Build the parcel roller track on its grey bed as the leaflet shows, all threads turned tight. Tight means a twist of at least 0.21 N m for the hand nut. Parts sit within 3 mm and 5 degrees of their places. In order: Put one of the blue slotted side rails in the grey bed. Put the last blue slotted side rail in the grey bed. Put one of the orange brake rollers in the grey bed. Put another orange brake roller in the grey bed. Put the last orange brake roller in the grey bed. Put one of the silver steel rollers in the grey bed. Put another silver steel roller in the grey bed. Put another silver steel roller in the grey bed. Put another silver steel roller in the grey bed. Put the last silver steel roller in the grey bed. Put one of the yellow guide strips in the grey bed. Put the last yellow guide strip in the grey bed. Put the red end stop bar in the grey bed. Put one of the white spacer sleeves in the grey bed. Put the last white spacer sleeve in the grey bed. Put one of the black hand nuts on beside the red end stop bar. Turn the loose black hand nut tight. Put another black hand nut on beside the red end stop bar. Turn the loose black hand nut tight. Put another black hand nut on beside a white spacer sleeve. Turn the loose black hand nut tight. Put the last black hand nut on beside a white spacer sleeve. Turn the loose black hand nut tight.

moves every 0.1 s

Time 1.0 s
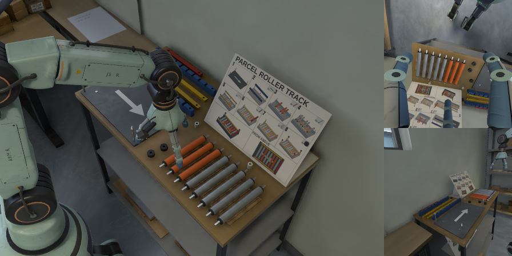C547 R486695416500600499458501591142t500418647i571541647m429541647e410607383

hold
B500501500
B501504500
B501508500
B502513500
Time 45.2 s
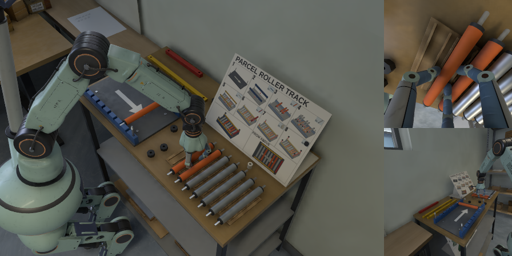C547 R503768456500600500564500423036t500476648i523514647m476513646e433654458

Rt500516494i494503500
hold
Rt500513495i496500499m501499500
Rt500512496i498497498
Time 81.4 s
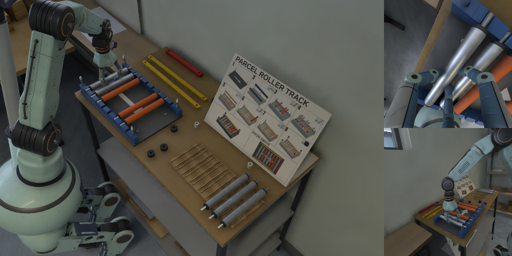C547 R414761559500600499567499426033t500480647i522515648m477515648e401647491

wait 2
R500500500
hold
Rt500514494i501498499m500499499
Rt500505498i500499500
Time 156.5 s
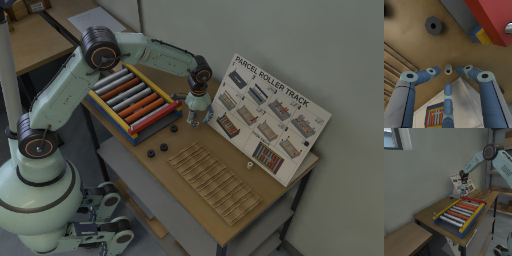C547 R508764500499600499555501584034t500476646i522513646m478513647e437660474

R500516500t500502499i496498499m504498499
R500514500t500499500i500499500m500499500
R500510500t500503499i496498498m504498498
R500505500t500506498i493496497m507496497
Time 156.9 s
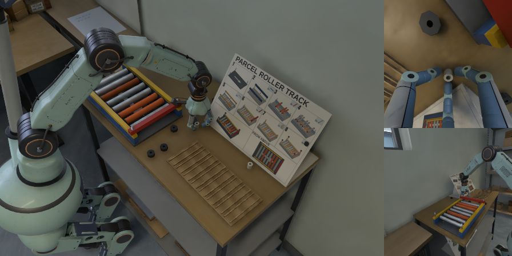C547 R508770500499600499555501584029t500477646i519511646m480511646e439662475

Rt500509497i490494496m510494496
Rt500497501i503502502m497501502
hold
Ri507504503m493504503
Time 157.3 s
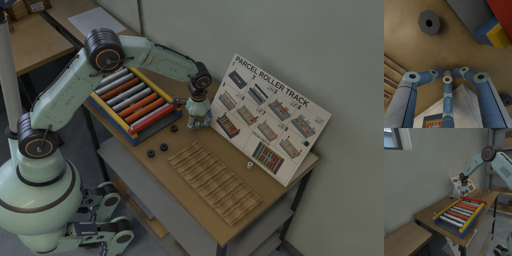C547 R508770500499600499555501584024t500479646i517510646m483510646e439662475

Rt500506501i495497501m502499501
Rt500505500i498498500m502499500
Rt500503499i494496498m506497498
Rt500506497i490494495m511494495
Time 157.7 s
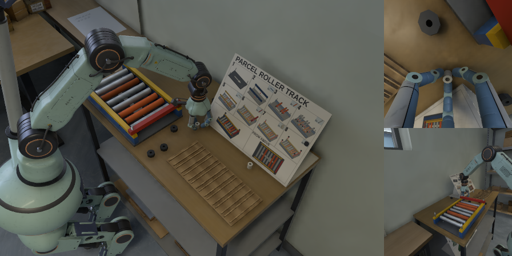C547 R508770500499600499555501584020t500482646i515509646m484509646e439662475

Rt500507497i489494495m512493495
hold
hold
Rt500506497
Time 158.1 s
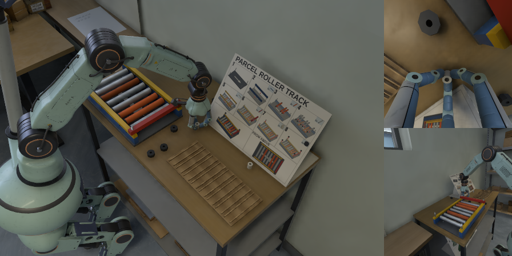C547 R508770500499600499555501584012t500484645i512506645m488507645e439662475

hold
hold
R500494500
R499485501500501500500
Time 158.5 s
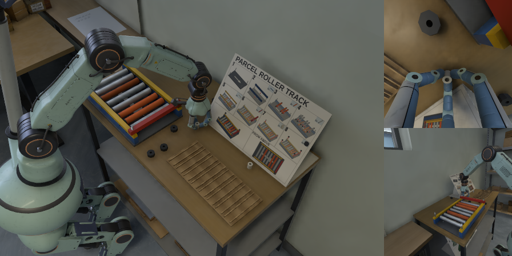C547 R508769500499600499555501584012t500484645i511507645m488507645e438662475

R497473504500503500500
R492463508500505500500
R482457518500511500500
R472457528500517500500
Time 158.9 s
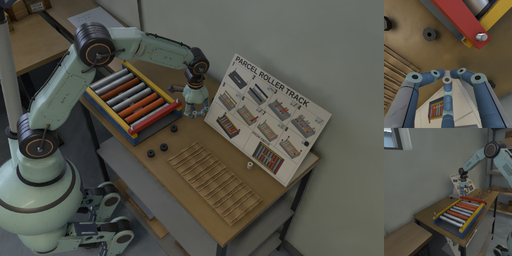C547 R504754504499600499563501578012t500484645i511507645m488507645e431656474

R466464536500522501500
R461471540500525501500
R459478542500526501500t500506498i494495497
R457482544500527500500
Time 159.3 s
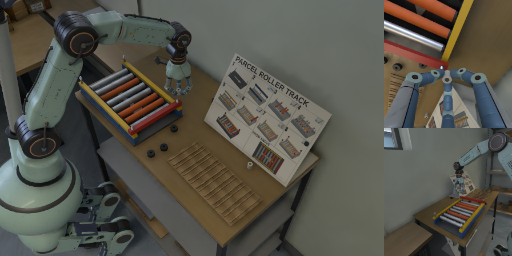C547 R488741521500600499586501551012t500484645i512507645m488507645e420649476

R457487545500528500500
R456490546501529501500
R456493545501529501500
R455495546501529501500
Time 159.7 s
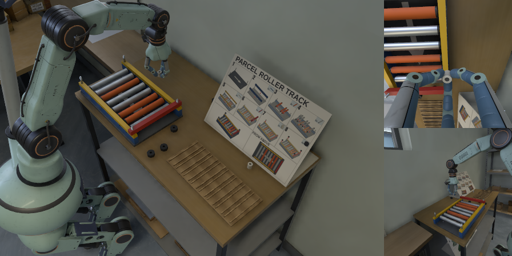C547 R469736540500600499599500511012t500484646i512506645m489507645e413647480

R456497546501529501500
R456499546500529501500
R456502546500529500500
R456504546501529500500
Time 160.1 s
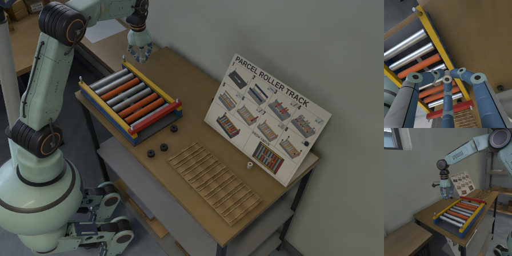C547 R450735561501600499595499468012t500484646i512506645m489507645e409648488

R457507545501529501500
R460510542501527501500
R466514536501523500500
R474515527501517500500
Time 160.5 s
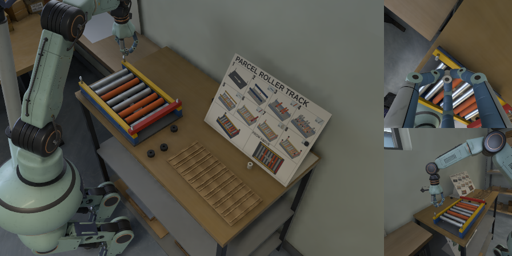C547 R432740579501600500575499434012t500484646i512506645m489507645e406654499

R486514515501509501500
R495513505500503501500
R499508500500501500500
R500502500
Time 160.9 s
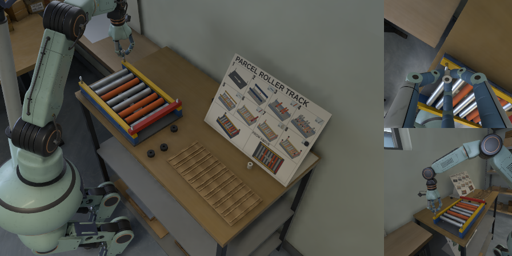C547 R428745583501600500569499428012t500484646i512506645m489507645e405656503

hold
hold
hold
R500500500501500501500
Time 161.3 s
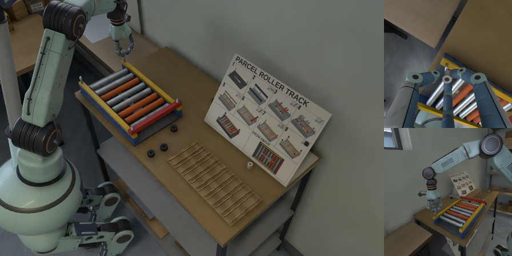C547 R428745583501600500569500428012t500484646i512506645m489507645e405656503

R499500501m506495496
R499502502501500501500
R499504502
R500505500
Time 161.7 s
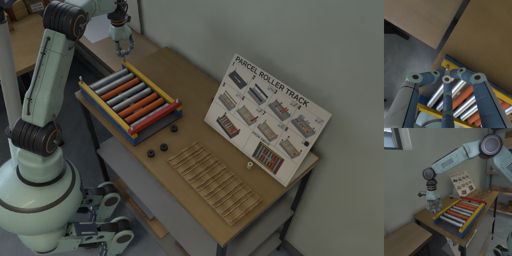C547 R428746584500600502569501428012t500484646i512506645m488506645e405656503

R500505499
R500505500
R500506500
R500506500
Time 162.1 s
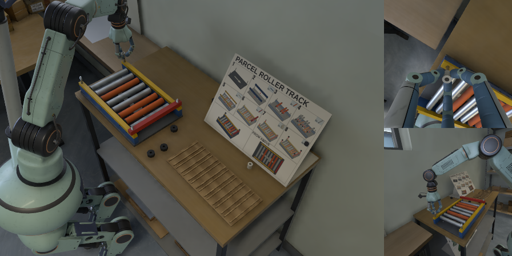C547 R428748583500600502569501428012t500484646i512506645m488506645e406657504

R500505500
R500505500
R500506500
R500506500
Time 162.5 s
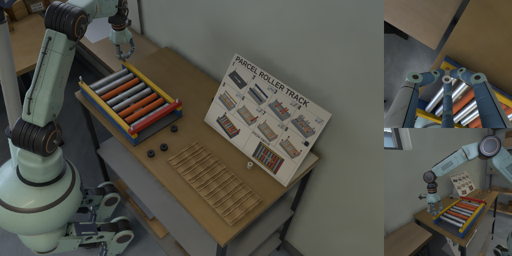C547 R428751583500600502569501428012t500484646i512506645m488506645e406657504

R500506500
R500505500
R500505500
R500505500
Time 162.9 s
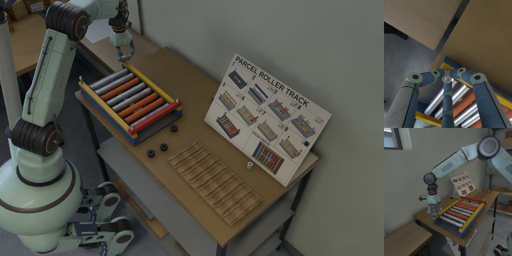C547 R428753583500600501569501428012t500484646i512506645m488506645e406658505

R500505500
R500505500
R500506500
R500504500
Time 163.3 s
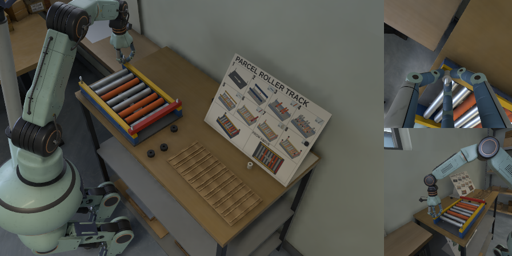C547 R428755584500600502569501428012t500484646i512506645m488506645e407658506

R500502500
R500500500
hold
hold
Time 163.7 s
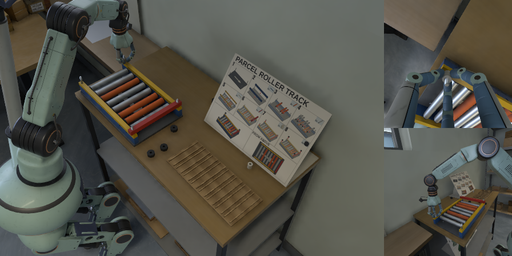C547 R428755583500600502569501428012t500484646i512506645m488506645e407658506

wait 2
Rt500507496i494495496m506496497
Rt500505498i496497498m504497498
Rt500501500i499499500m501499500
Rt500498500i501501500m499501500
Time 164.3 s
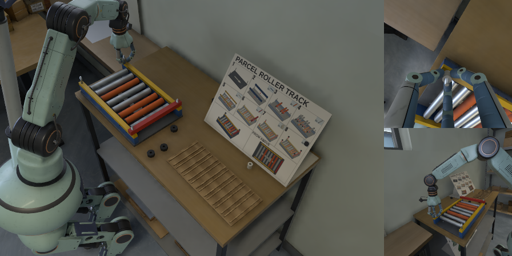C547 R428755583500600502569501428014t500483646i512506645m488507645e407658506

Rt500496500i503502500m497502500
Rt500496500i504502500m496502500
hold
Ri504502500m497502500
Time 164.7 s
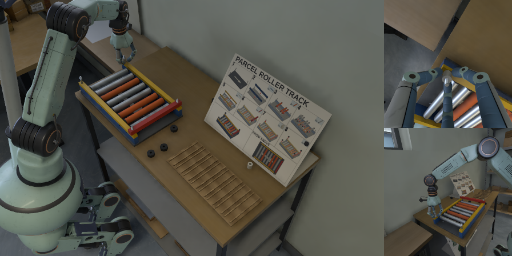C547 R428755583500600502569501428022t500479646i516508645m484509645e407658506

Rt500499501i503502501m497502501
Ri503502501m497502501
Rt500499500i502502501
Rt500499500m498501501
hold
hold
Rm500501500
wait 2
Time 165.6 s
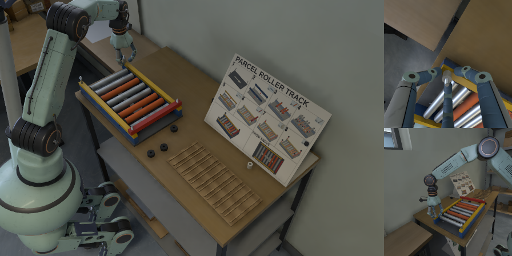C547 R428755583500600502569501428029t500477647i519511646m480511647e407658506

R500493500
R501484499
R504474496500499500500
R510468489500496500500
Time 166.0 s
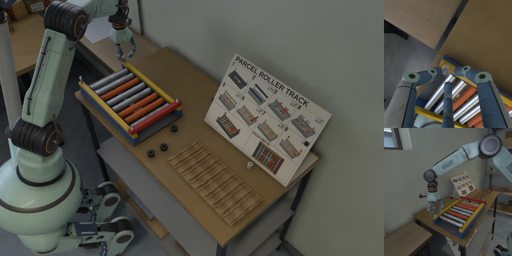C547 R429747582500600502570501429029t500477647i519511646m480512647e406656503

R523470476500490499500
R535475464501486498500
R542482456501483498500
R544488453500482499500
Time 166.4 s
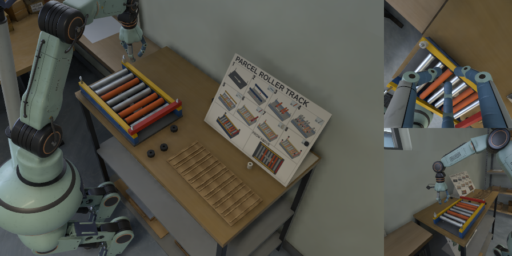C547 R445737566501600503584501446029t500477647i519511646m480512647e408649491

R545493452500482498500
R546496451500481498500
R546498452500481498500
R546500452500481497500
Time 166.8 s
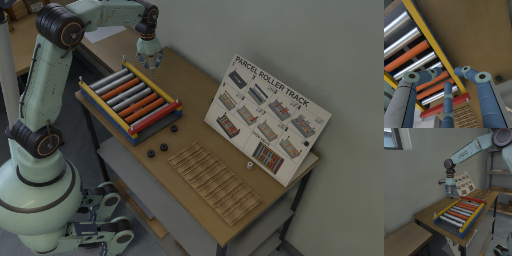C547 R465735545502600505596499471029t500477647i519511646m480512647e410646480

R546502453500481497500
R546503452500481497500
R546504452499481497500
R547505451499481497500
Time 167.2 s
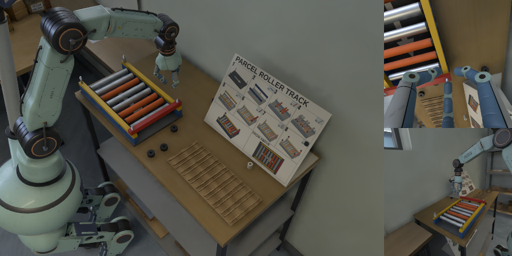C547 R485737523504600506600496499029t500477647i519511646m480512647e414645474

R547506452499482497500
R547507452499482497500
R546508453499481497500
R546508453499481497500
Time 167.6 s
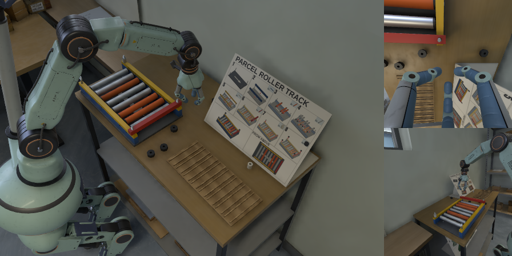C547 R505740502505600507596493527029t500477647i519511646m480512647e423649470

R546509452500481496500
R545510452499482496500
R545511453499482496500
R546513454499481497500
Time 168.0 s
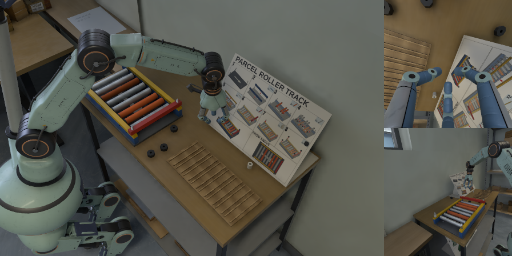C547 R525744482507599508585489552029t500477647i519511646m480512647e436657465

R545514454499482497500
R545515453499482496500
R544517454499482496500
R543520456498483496500
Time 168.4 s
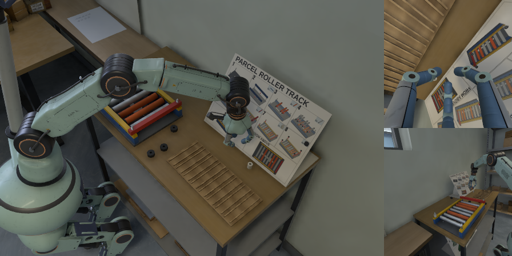C547 R544751461509599509567487573029t500477647i519511646m480512647e451672457

R537522462498485496500
R529523470499488497500
R518520482500493498500
R508516493500497499500
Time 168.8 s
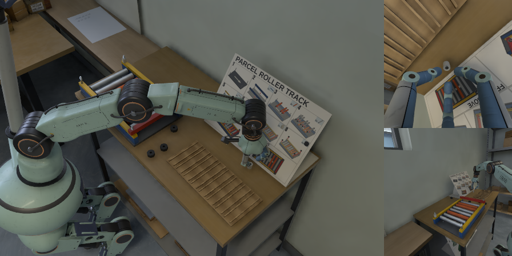C547 R555760450510599510555486583029t500477647i519511646m480512647e462689450

R502508499
R500503501
hold
hold
hold
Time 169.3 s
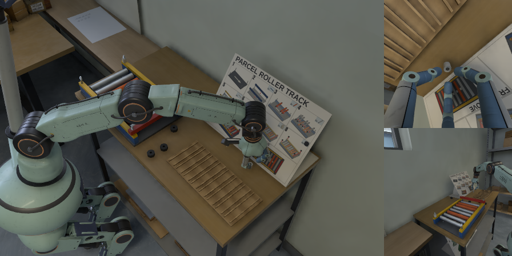C547 R555761450510599510554486583029t500477647i519511646m480512647e462690450

R500504501
R500508501
R500513501
R500516501
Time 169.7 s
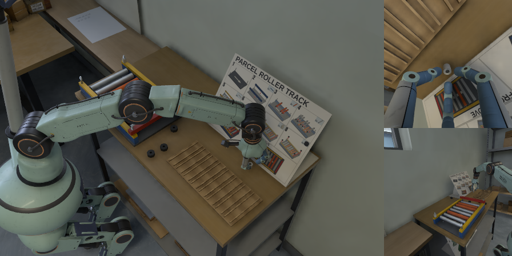C547 R555765450510599510554486583029t500477647i519511646m480512647e463691450

R500514500
R501509500
R500505500
hold
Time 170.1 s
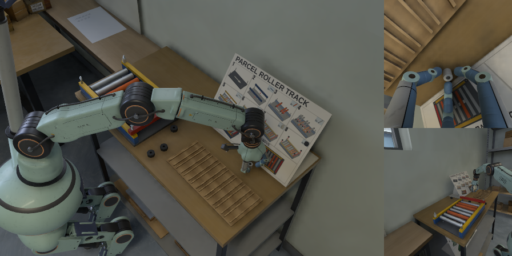C547 R555769450510599510554486583029t500477647i519511646m480512647e463692450

hold
Rt500506500i495497500m505497500
Rt500503500i499499500m501499500
Rt500504498i494497497m506496497
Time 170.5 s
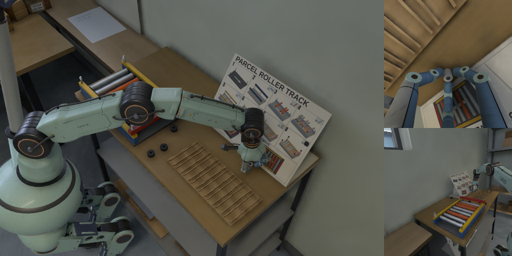C547 R555769450510599510554486583023t500481646i517510646m483510646e463692450

Rt500507497i490494495m510494495
Rt500508497i489494495m511494495
hold
Rm506496498
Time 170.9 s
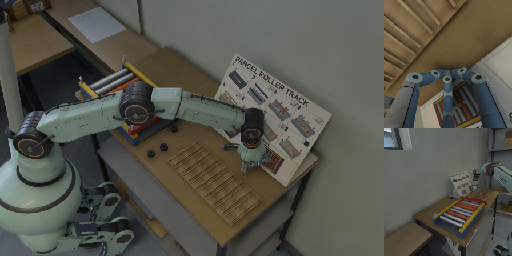C547 R555769450510599510554486583013t500484645i512507644m488507644e463692450

hold
hold
R499495501m506496497
R495488503499498500500
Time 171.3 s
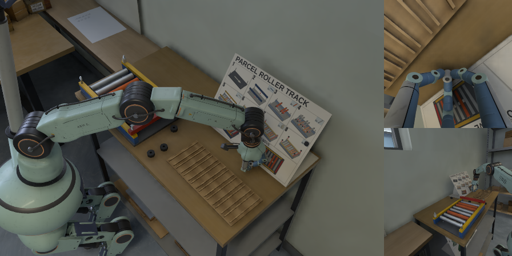C547 R555768451510599510554486583013t500484645i512507644m488507645e463691450

R484482509499493500500
R472480517498488500500
R460479524497484500500
R451481529497480500500t500506497i495496497
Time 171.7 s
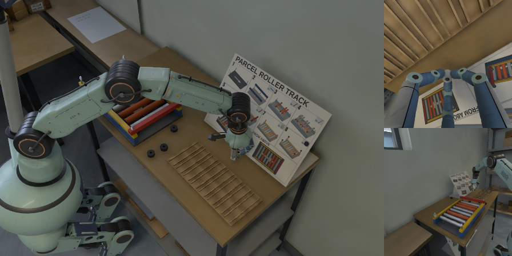C547 R541759459509599508537489592013t500484645i512507644m488507645e454675455

R448483531497479501500
R447485532497478502500
R447487532498478502500
R446487532498478502500
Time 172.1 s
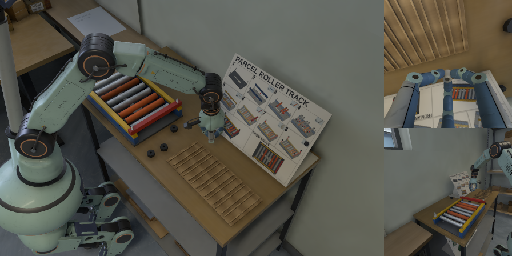C547 R518753473506600507505493600013t500484645i512507644m488507645e437657461

R446488532498478502500
R446489532498477502500
R446490532498477502500
R446490532499477502500
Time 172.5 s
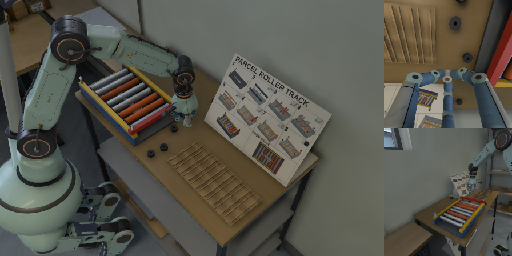C547 R494749487502600505471496596013t500484645i512507644m488507645e420646465

R446491532499478502500
R446491533499478503500
R446491533499477503500
R446492533500477502500
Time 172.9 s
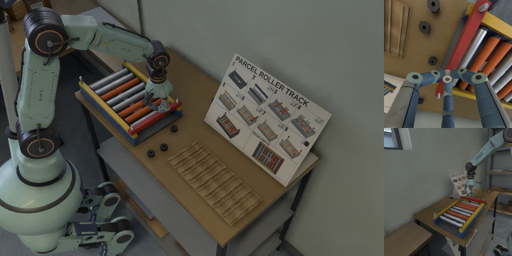C547 R470745500498600503441496580013t500484645i512507644m488507645e405640464

R445493533500478502500
R445493533500478503500
R445493534501477503500
R446494533501477503500
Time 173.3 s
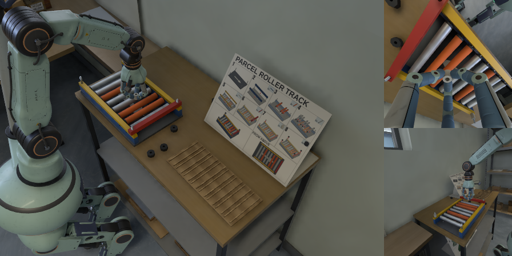C547 R446742515495600502417495556013t500484645i512507644m488507645e396637460

R446494533501478503500
R446495533501478503500
R446496533501477503500
R445496533502477504500i495496498m506495496
